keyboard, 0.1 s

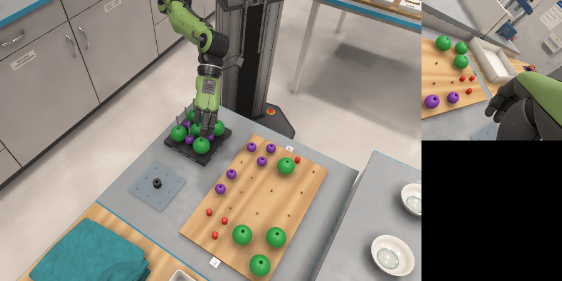R -18 701 603, -20 96 -18, 1 -18 -98, 41, tips 15 18 125, 24 74 126, 7 74 126, -10 40 66. Base. Camera 843, 0 79 62, 100 0 0

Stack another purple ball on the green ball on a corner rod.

> d6 f10 s20 q2 j1 x4 thumb -1 -2 1 index 0 1 1 middle 0 2 0
